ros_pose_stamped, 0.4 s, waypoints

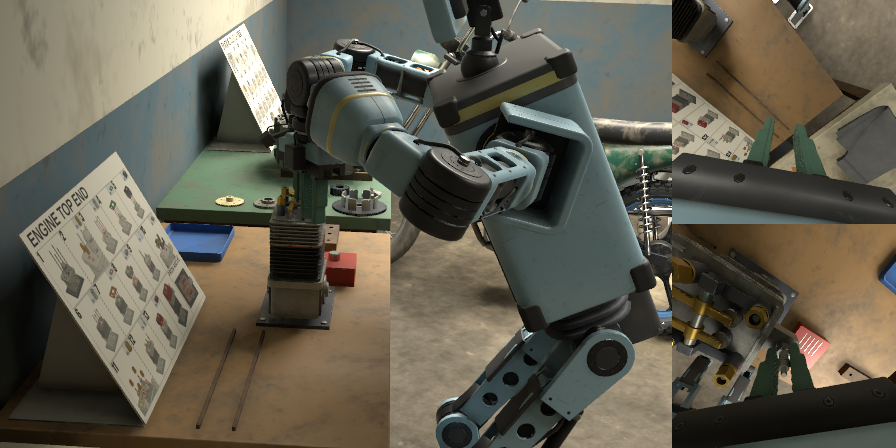R 441 -87 210, 0 0 -100, 71 -71 0, 15. L 390 332 315, 0 0 -100, -55 83 0, 25. Base. Camera 292 1693 760, 4 -95 -32, -100 -6 3
right_pose: {position: {x: 0.4411, y: -0.0872, z: 0.2095}, orientation: {x: 0.924, y: 0.383, z: 0.000, w: 0.001}}
right_gripper: {position: 0.0149}
left_pose: {position: {x: 0.3900, y: 0.3316, z: 0.3152}, orientation: {x: -0.290, y: 0.957, z: 0.003, w: 0.000}}
left_gripper: {position: 0.0252}
base: {forward: 0.0000, left: 0.0000, turn_left: 0.000}

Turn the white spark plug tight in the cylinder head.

right_pose: {position: {x: 0.4408, y: -0.0870, z: 0.2096}, orientation: {x: 0.984, y: 0.180, z: 0.000, w: 0.001}}
right_gripper: {position: 0.0000}
left_pose: {position: {x: 0.3899, y: 0.3317, z: 0.3152}, orientation: {x: -0.290, y: 0.957, z: 0.003, w: 0.000}}
